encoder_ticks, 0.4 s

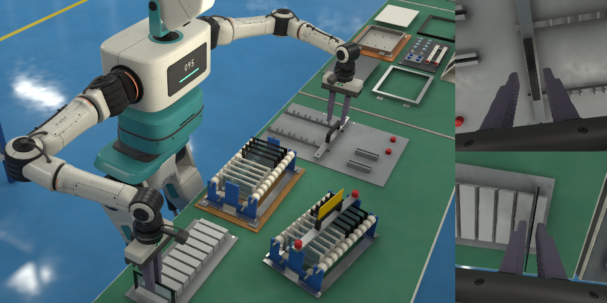R joints 110 89 -119 105 -92 81 -165, 364 -491 64, 0 0 -100, 0 -100 0, 15. L joints 80 64 -81 87 86 -90 -67, 487 414 89, 0 0 -100, -100 0 0, 37. Torso joints 351. Base. Camera 937 -1163 1116, -39 70 -60, 86 51 3
3299,3065,696,3240,1001,2974,176,15,2961,2775,1131,3036,3023,1020,1281,37,351,0,0,2048

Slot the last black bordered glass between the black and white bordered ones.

3298,3064,696,3240,1001,2973,176,0,2961,2775,1131,3036,3023,1020,1281,37,351,0,0,2048
